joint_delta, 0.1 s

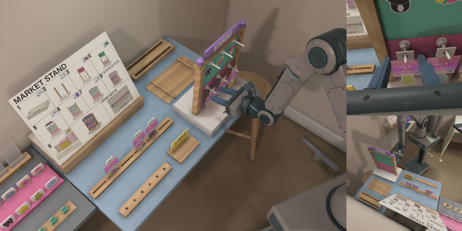R joints -5 48 6 126 -17 -63 -3, 627 158 166, 85 41 -33, 44 -90 0, 44. Torso joints 580. Base. Camera -56 643 1218, 52 -23 -83, -40 -92 1

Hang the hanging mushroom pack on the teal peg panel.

R476503511561542438471500 B500500500
